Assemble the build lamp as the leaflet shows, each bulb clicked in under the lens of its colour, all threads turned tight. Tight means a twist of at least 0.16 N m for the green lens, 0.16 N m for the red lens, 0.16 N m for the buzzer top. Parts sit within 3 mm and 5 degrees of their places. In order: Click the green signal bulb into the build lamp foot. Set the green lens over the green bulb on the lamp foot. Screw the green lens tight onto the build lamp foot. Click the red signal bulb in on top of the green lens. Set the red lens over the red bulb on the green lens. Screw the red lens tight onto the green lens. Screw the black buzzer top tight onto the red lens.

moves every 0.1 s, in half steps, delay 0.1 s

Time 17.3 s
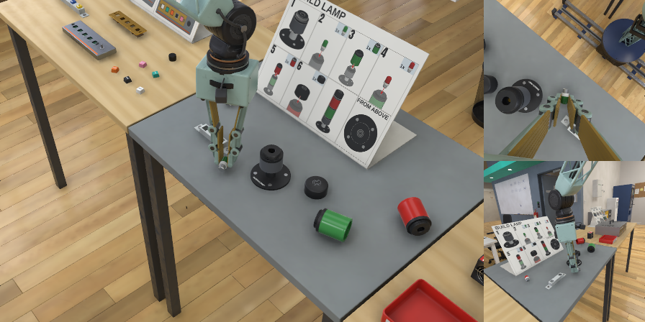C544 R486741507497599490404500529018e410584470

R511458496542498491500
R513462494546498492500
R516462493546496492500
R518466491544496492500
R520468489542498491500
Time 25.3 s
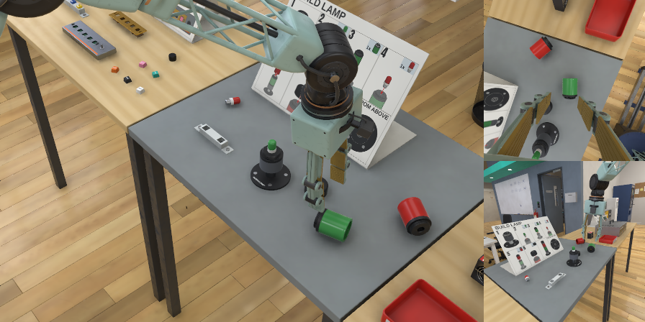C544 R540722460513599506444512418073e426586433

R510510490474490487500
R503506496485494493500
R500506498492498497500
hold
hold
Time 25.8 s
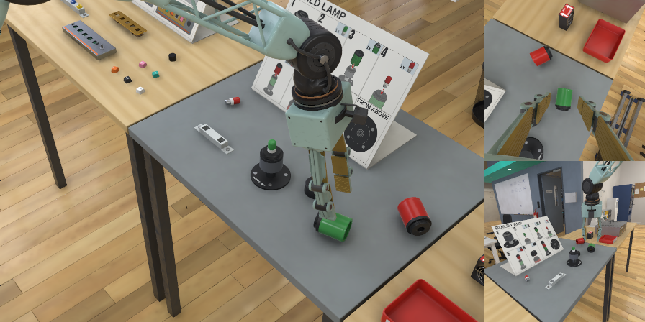C544 R544724457522597489452501412073e424586440

hold
hold
R500514502498500500500
R500530500
R500552500
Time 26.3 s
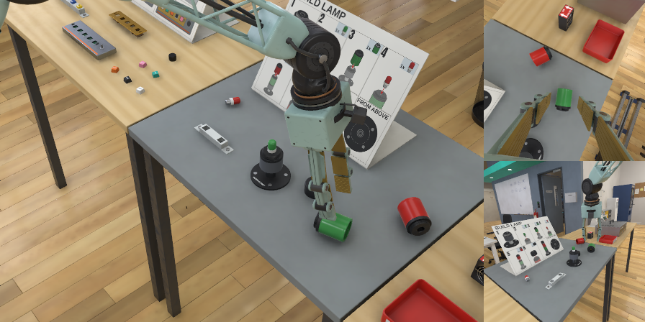C544 R543726457523597488452500412073e425587441

R500564498498502500500
R502568498
R504562499
R502542498
R500522500
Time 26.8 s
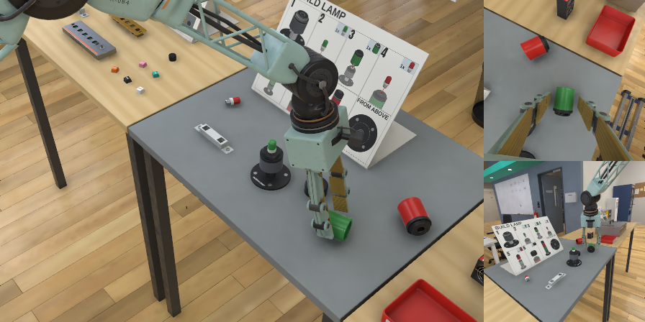C544 R544741457522597487451499413073e431594442

R498508500
hold
hold
hold
R502500500500500500471
hold
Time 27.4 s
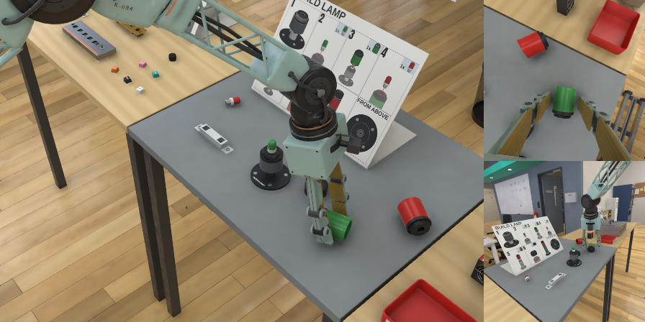C544 R544743457523596487451500413073e431595442

hold
hold
hold
hold
hold
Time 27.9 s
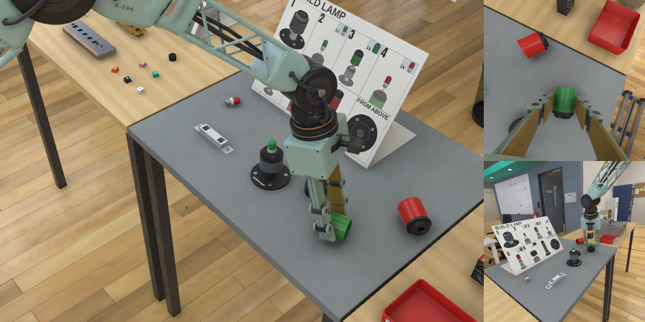C544 R544743457523596487451499413052e431595442

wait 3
R498488502502500502500
R498476502507502505500
R495456505516508511500
R490446510525514519500
R484440520534518524500
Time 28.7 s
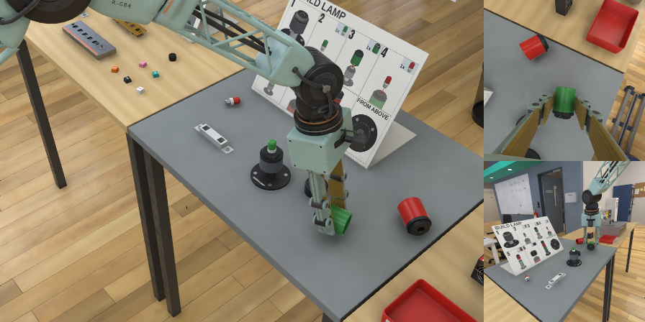C544 R543737458518598492448503415052e430593440

R481444525541518530500
R478448531545520531500
R476452534547520531500
R471454539547520531500
R468462543547520533500
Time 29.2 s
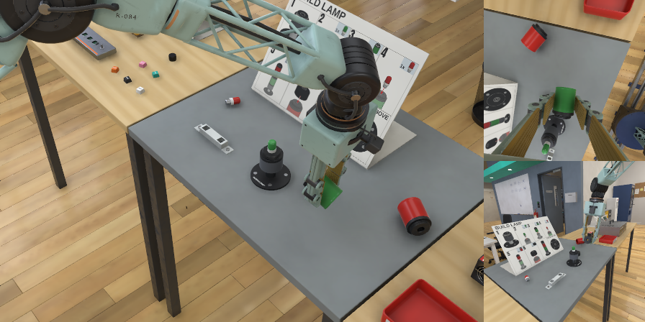C544 R537722466494596527430516430052e434595427

R466466545547520533500
R465468547547520533500
R463470548547520531500
R463476550547520531500
R463482550547522533500
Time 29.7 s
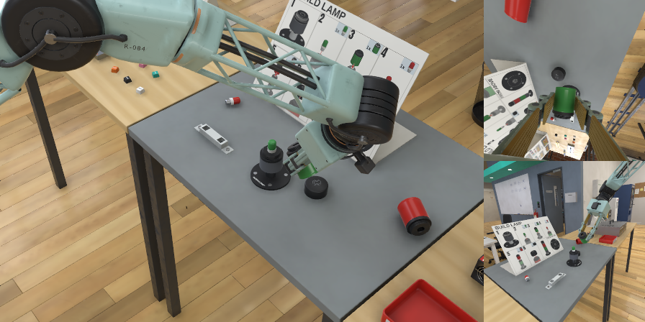C544 R528715477481579558416517448052e438598420

R463484550547522533500
R461488550545520531500
R461492550545520531500
R463500548543520530500
R466506543540518527500
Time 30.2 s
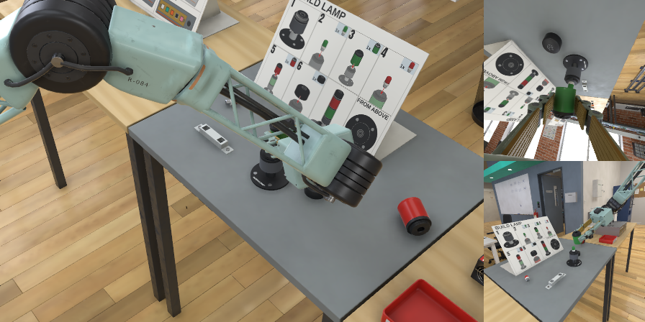C544 R518712490478547585405508471052e441603414

R474508532533514522500
R484508520522508514500
R492506511511502508500
R497502504504500503500
R500498500
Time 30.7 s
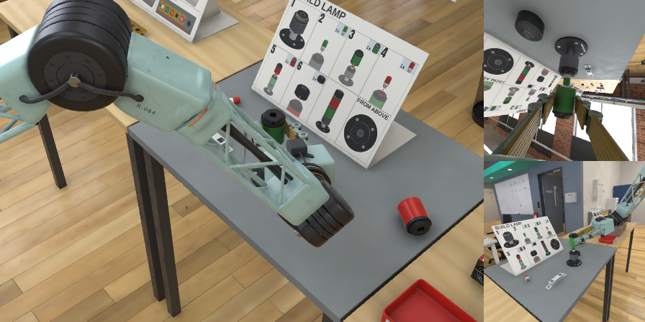C544 R513714496481526595402500480052e445609413

hold
hold
R500506502
R500514500
R502526500
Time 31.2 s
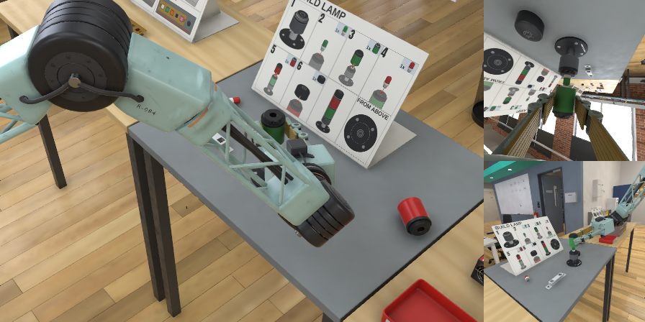C544 R514714496481526595402500480052e445609413

R502532500
R502534502
R500530502
R500522500
R500516500
